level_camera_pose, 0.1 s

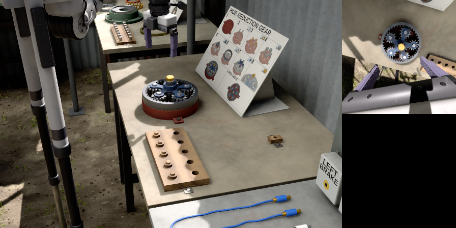R -39 504 1313, 1 100 0, 71 -1 -71, 110. Base. Camera 726, -1 50 87, 100 1 0
R490626578501600500571499429110 B500500500

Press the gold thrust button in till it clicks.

done
